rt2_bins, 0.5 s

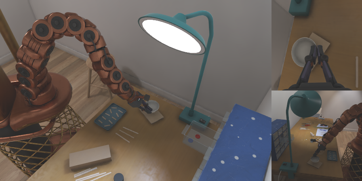R 623 -184 75, 61 -12 -78, -50 -83 -26, 4. Camera 462 -867 928, 10 70 -71, 99 -17 -3

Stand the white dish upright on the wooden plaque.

0 127 128 127 129 129 128 254
